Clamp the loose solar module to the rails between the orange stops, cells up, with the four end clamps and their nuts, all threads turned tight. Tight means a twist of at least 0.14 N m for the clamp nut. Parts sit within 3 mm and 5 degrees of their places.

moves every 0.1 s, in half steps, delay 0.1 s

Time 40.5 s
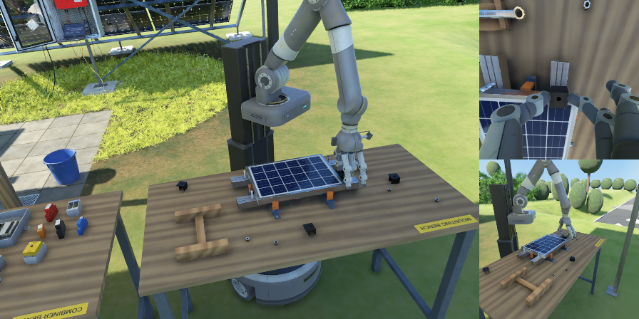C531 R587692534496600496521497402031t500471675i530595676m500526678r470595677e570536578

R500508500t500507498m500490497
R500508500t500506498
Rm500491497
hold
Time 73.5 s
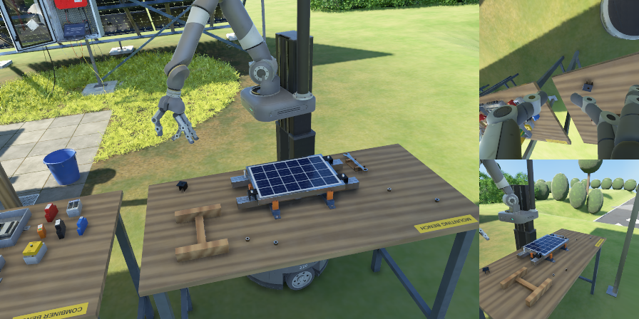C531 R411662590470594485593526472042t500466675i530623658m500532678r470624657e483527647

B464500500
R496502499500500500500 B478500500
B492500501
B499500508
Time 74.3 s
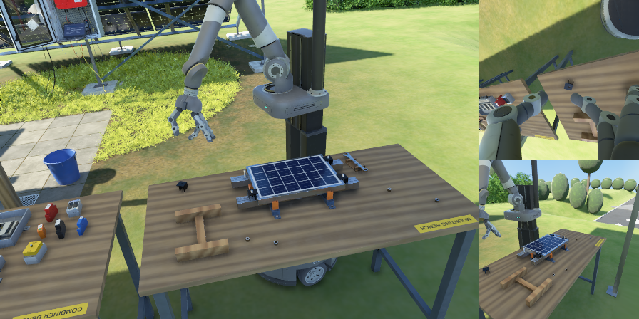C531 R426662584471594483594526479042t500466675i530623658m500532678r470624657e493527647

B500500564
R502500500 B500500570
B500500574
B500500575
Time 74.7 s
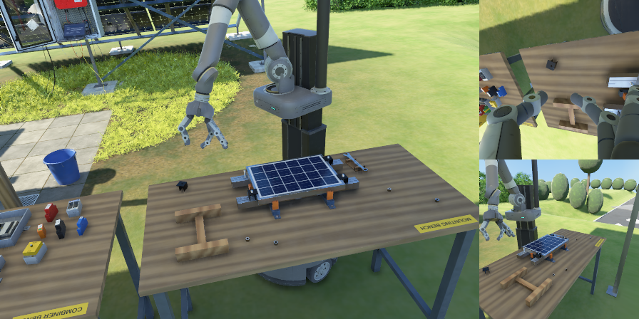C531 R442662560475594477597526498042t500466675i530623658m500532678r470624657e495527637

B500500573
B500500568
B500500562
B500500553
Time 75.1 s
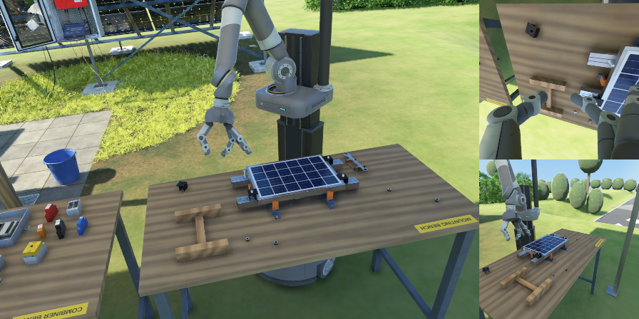C531 R465662540480594473595526519042t500466675i530623658m500532678r470624657e500527626

B500500543
B500500531
R499500502 B500500518
hold
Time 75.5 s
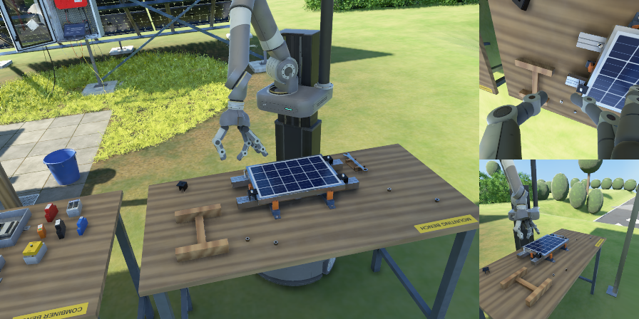C531 R479662531483594470592526531042t500466675i530623658m500532678r470624657e505527619

R496500501
hold
hold
hold
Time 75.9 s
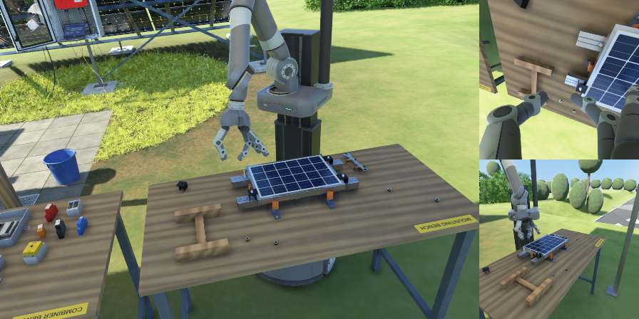C531 R479662531484594470592526531042t500466675i530623658m500532678r470624657e505527619

R487506507499508496500t500495500m500505500
R470514513498520492500
R454522521499534488500m500504500
R440530526500550482500
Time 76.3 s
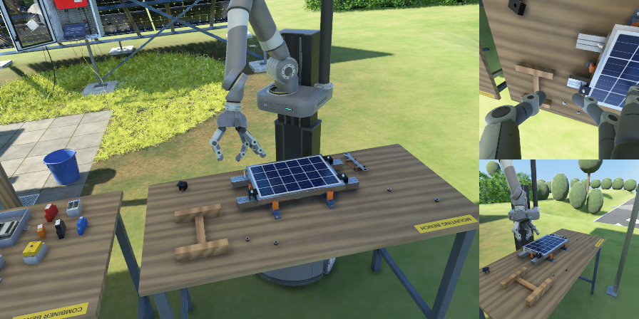C531 R473665534485595472596521517051t500462676i530623658m500536678r470624657e501528619

R429536531499566478500
R424542536498576476500
R424542536498580476500
R426542534501582477500
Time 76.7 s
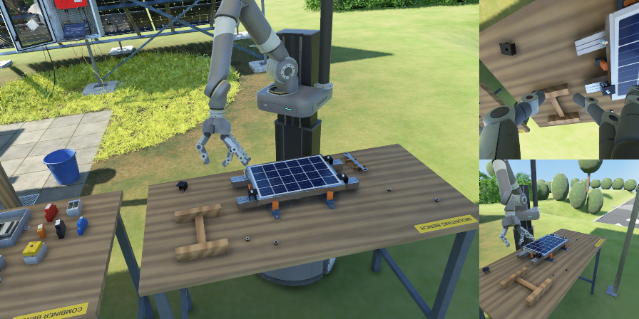C531 R459673540488597478595505470052t500461675i530623658m500536678r470625657e494532618

R426540534501582479500
R427540531502582481500
R428540533504582483500
R428540533504582483500
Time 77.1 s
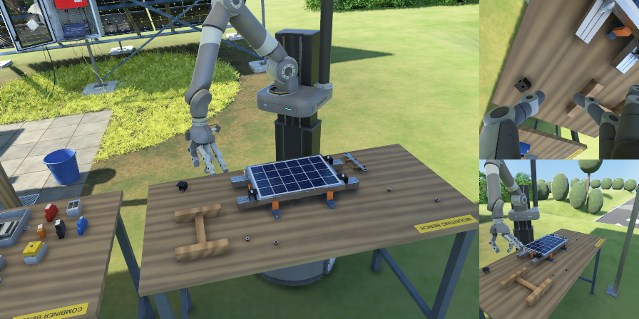C531 R441683549493599486551492415052t500461675i530623658m500536678r470625657e482541613

R428540533505582485500
R426540534507580488500
R431536530506572490500
R440530526504560493500
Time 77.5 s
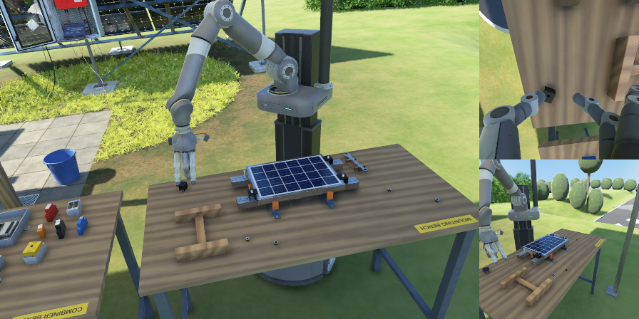C531 R427691555497600493499493400052t500461675i530623658m500536678r470625657e476548609

R454520521505542497500
R469512516504524499500
R487506507502510500500
R497500503
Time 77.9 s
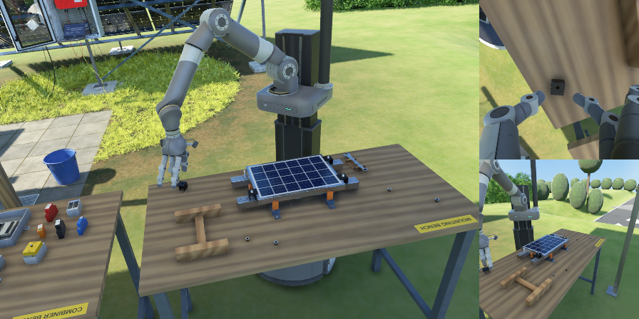C531 R418695560499600497470496405052t500461675i530623658m500536678r470625657e471554606

hold
hold
hold
hold
R500516500498502500500
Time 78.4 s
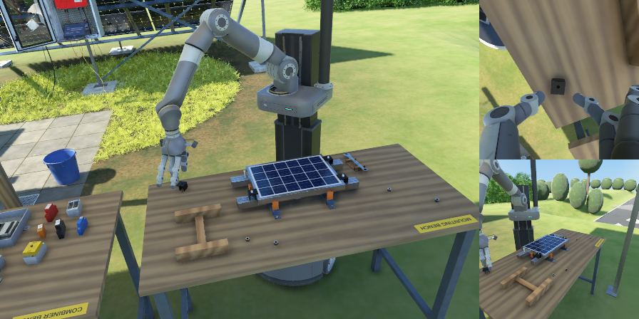C531 R418695560499600497471497405052t500461675i530623658m500536678r470625657e471555605

R500530498498504500500
R500540498
R500540498500502502500
R502538500
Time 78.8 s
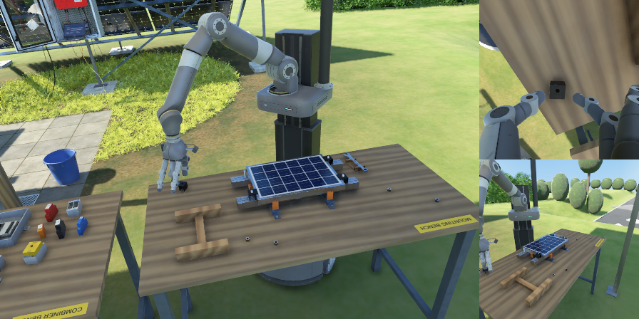C531 R418702559499600496469496405052t500461675i530623658m500536678r470625657e469558604

R500530500
R500522500
R500516500
hold
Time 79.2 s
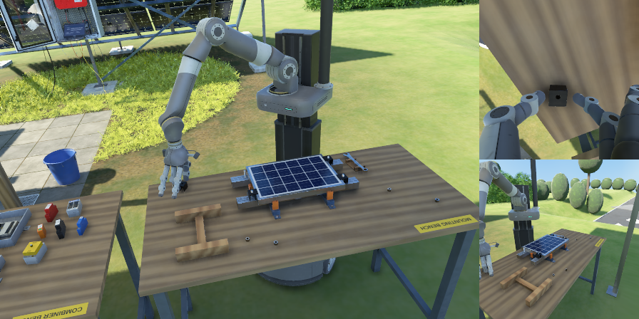C531 R418709559498600496468496405052t500461675i530623658m500536678r470625657e467563602

R502504500
hold
Rt500508500m500491500
Rt500502500i500501499m500496499r500500501
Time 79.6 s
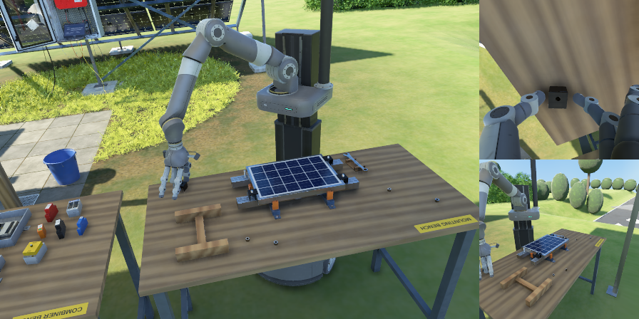C531 R418709559498600496468496405050t500462676i530623658m500535678r470625657e467563602

Rt500511498i500499501m500483496r500497503
Rt500504500i500501499m500495500r500500501
Ri500502498
Rt500502500i500502498m500498500
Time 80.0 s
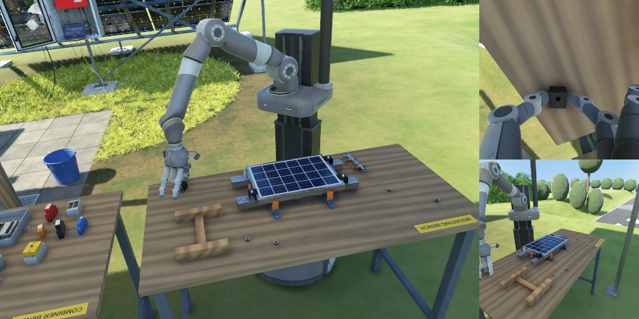C531 R418709559498600496468496405035t500468675i530623659m500526678r470624657e467563602

Rt500512497i500499501m500482494r500495504
Rt500522493i500495504m500467486r500493506
Rt500523492i500492507m500468486r500493506
Rt500521493i500491507m500471488r500492506
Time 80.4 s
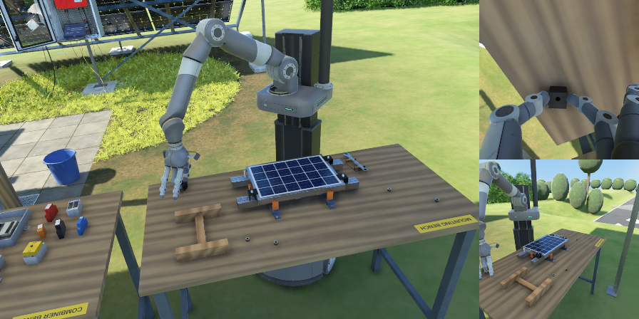C531 R418709559498600496468496405029t500470675i530618663m500523677r470619662e467563602

Rt500518494i500492506m500475490r500492506
Rt500516495i500492506m500477492r500492506
Rt500514496i500493504m500479493r500492505
R500492500t500513496m500481494r500492505
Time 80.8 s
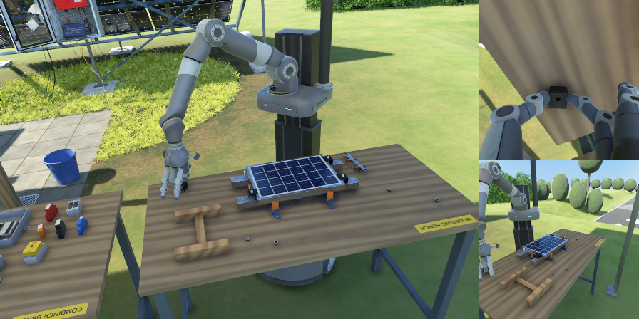C531 R418709559498600496468496405030t500471675i530610669m500524677r470611668e467563602

R500480500500502500500t500512497i500498501m500482494r500492505
R502472501500508500500t500511497i500495503m500483494r500492504
R506470501498520500500i500493504m500484495
R518468498496538501500t500510497i500495503m500485495r500496502
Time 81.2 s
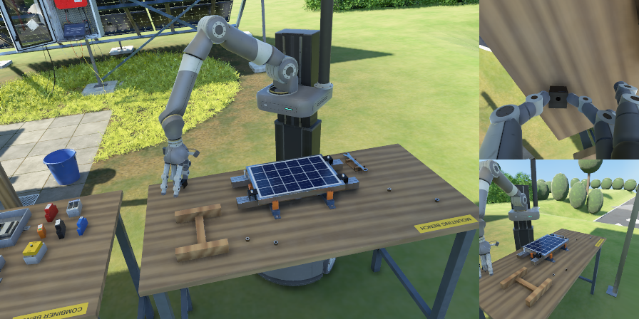C531 R418705559498600496464495407030t500471675i530605672m500524677r470601674e468560602

R533466499495554503500i500497501r500495502
R547462499491566506500t500509498i500498501m500486496
R561462498487576507500
R569466498484582504500i500497501r500498501
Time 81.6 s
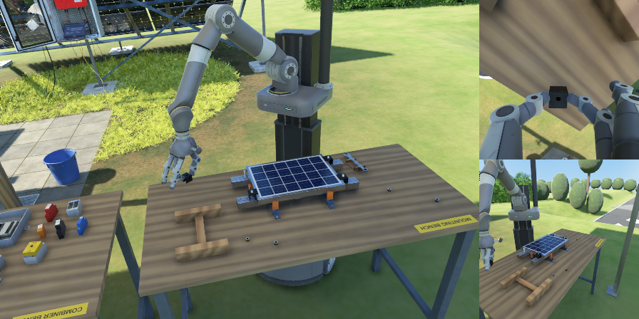C531 R428696559490599491423487438031t500470675i530599675m500524678r470595676e482548600

R573470497482584500500i500498501m500487496
R573472497483582498500t500508498
R578474498484582493500i500498501m500488496
R579476496487582489500t500507498m500489497
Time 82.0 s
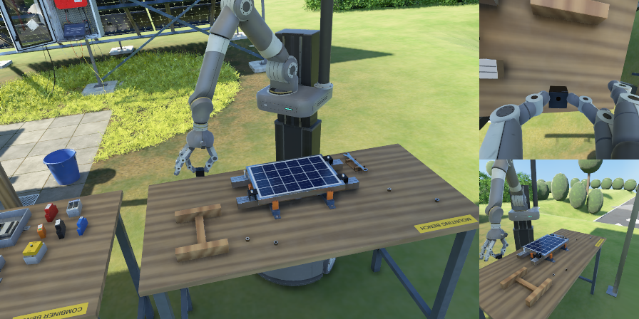C531 R442690558484598486402483490031t500470676i530598675m500525678r470595676e494540598

R579478496492582483500
R579482494495580481500m500490497
R574486493500574482500i500499500
R570488494504568481500
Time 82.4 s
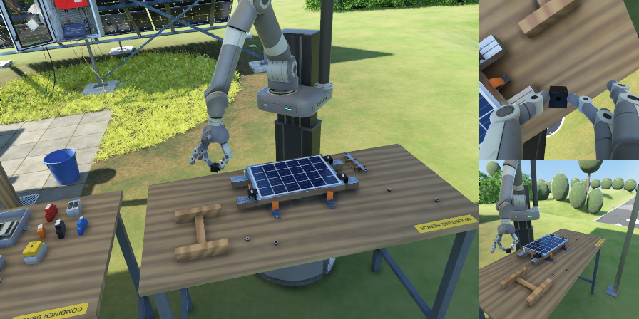C531 R462685557489599490417497556031t500470676i530595676m500525678r470595676e514534593

R572492493508568482500t500506498i500499500m500490497
R573494495510570483500
R573496495509566488500
R568500494510558491500
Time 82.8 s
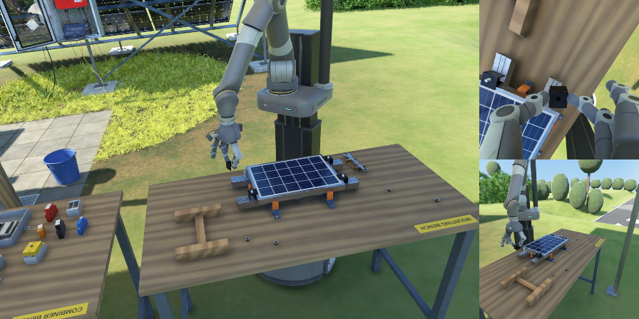C531 R476684556497600498451501587031t500470675i530594676m500525678r470595676e525534589

R554504495507544494500
R538506497503530497500
R520506499504516499500
R506502501
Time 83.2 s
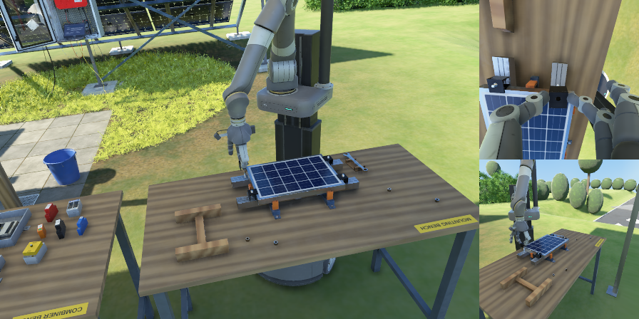C531 R487685555501600502480498598031t500470675i530594676m500525678r470594676e535535585

R500500500500500500500
hold
hold
R500510500
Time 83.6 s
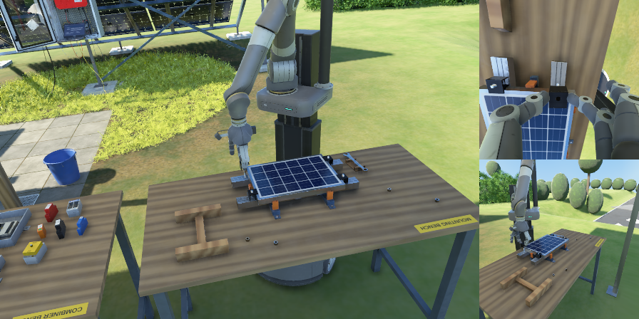C531 R487685555500600503481497598031t500470675i530594676m500525678r470594676e536536585

R502522500
R502528500
R502526501502500500500
R500522502
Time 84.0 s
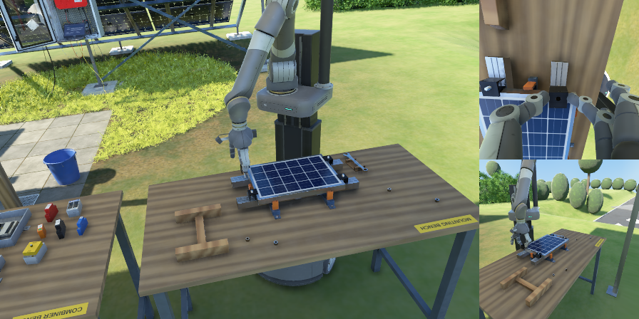C531 R487690556501600503481497598031t500470675i530594676m500525678r470594676e534539581

R500516500
R500512500
R500510500
R502510500
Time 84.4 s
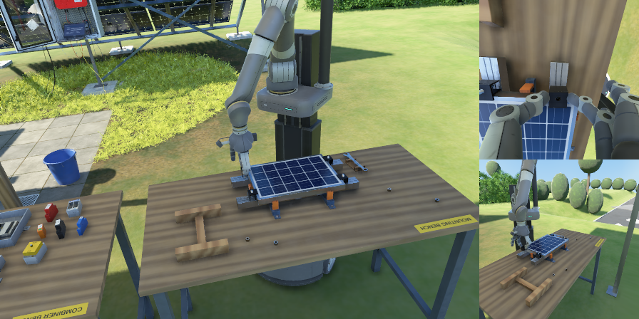C531 R487693556501600504481496598031t500470675i530594676m500525678r470594676e533540579

R502508500
R500504500
hold
hold
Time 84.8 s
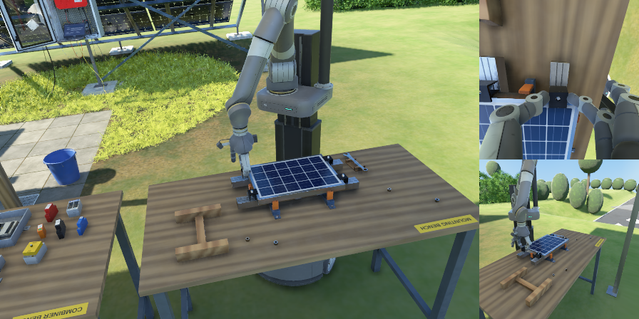C531 R488694555501600504481497598031t500470675i530594676m500525678r470594676e533541578

R498504500500500498500
R498510500499500496500t500506499m500492498
R498510500501500494500t500502499m500497499
R500508500501500494500t500499500m500501500
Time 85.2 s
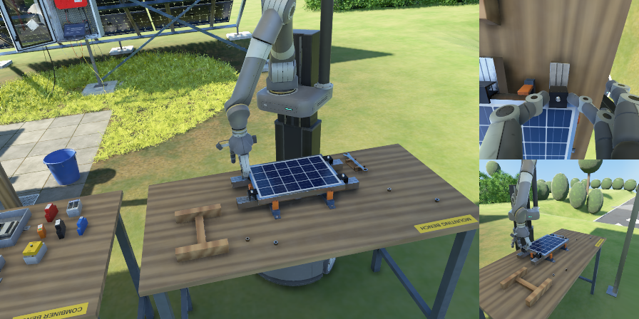C531 R487696556503600503481497598031t500470675i530594676m500525678r470594676e531542577

Rt500498500m500502500
Rt500496500m500503500
Rt500496500m500503500
Rm500503500
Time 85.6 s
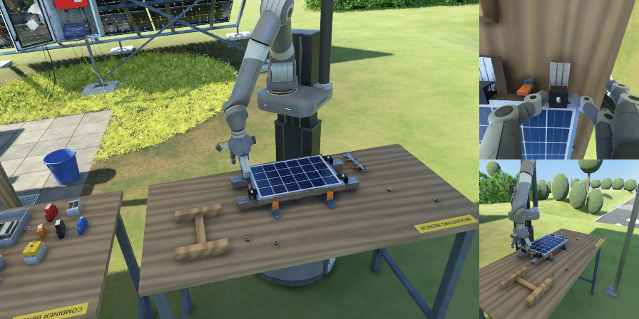C531 R488697555505600504481497598036t500468675i530594676m500527678r470594676e529543577

hold
R500490500
R500478500
R500466502t500501500i500509496m500502500r500509496
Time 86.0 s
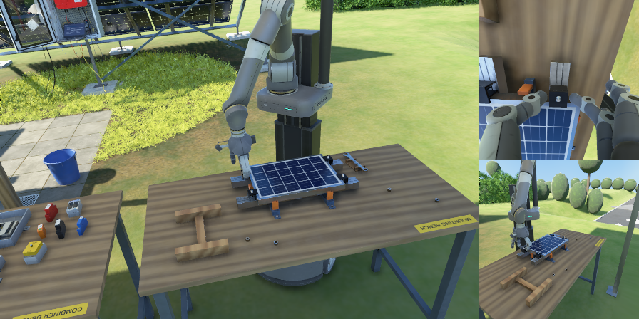C531 R487694555505600504481497598041t500465676i530594676m500530678r470594676e530541578

R500458502i500519490r500517491
R500460500i500520488r500517490
R502470500i500516489r500516489
R500484500i500513490r500514489
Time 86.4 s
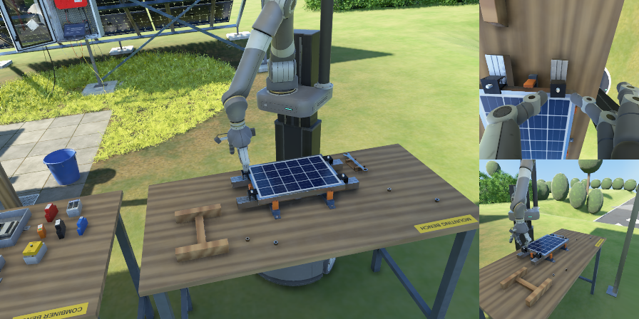C531 R488686556505600503481498598042t500466676i530614666m500532678r470612667e533537584

Ri500510492r500512491
Ri500507494r500508493
Ri500504497
Rt500499501m500501500r500502498
